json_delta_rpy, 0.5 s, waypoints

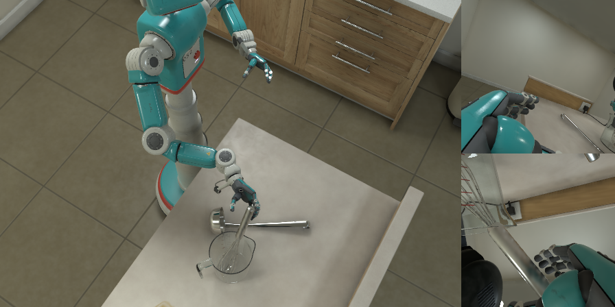R 471 -344 1117, 37 -89 28, 90 26 -36, 48, tips 10 2 82, 14 60 82, 3 60 83, -8 59 80, -18 60 72. L 260 87 1076, 31 -94 -12, -95 -29 -13, 63, tips 10 8 81, 14 -69 82, 3 -70 83, -8 -70 80, -19 -69 68. Camera 718 -771 2390, -26 39 -88, 85 53 -1

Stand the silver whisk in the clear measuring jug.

{"right": {"position": {"x": -33.4, "y": 85.8, "z": 1.5}, "rotation": {"roll": -0.2, "pitch": -0.2, "yaw": -0.1}, "thumb": {"thumb_x": -0.7, "thumb_y": -0.1, "thumb_z": -0.1}, "index": {"index_x": 0.0, "index_y": -0.2, "index_z": 0.0}, "middle": {"middle_x": 0.0, "middle_y": 0.2, "middle_z": 0.0}, "ring": {"ring_x": 0.2, "ring_y": -0.4, "ring_z": 0.0}, "little": {"little_x": 0.4, "little_y": 0.3, "little_z": -0.6}}, "left": {"position": {"x": 0.1, "y": 1.0, "z": -0.1}, "rotation": {"roll": 0.0, "pitch": -0.1, "yaw": 0.0}}}
